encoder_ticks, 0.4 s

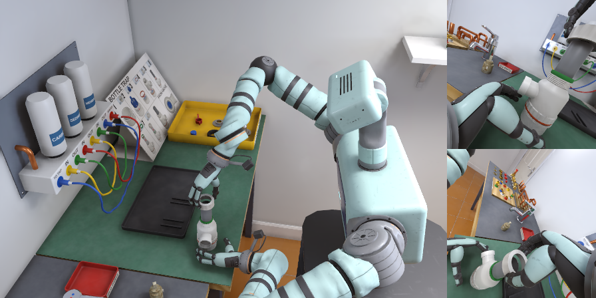R joints 119 55 -92 115 -116 57 -144, 488 -5 189, 1 -1 -100, 73 69 0, 42, tips 13 10 105, 18 65 105, 4 65 105. L joints 72 43 -101 124 122 102 -24, 468 20 27, 54 -78 -32, -83 -56 0, 80, tips 13 7 104, 17 -86 105, 4 -85 105. Torso joints 183. Base. Camera 343 818 991, 9 -80 -60, -99 -11 0
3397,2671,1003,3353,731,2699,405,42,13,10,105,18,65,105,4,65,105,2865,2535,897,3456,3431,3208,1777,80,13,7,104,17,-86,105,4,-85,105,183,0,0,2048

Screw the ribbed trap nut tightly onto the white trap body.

3384,2662,992,3359,695,2692,430,27,13,27,102,17,56,104,4,58,104,2865,2535,897,3456,3431,3208,1777,80,13,8,104,17,-87,105,4,-85,105,183,0,0,2048
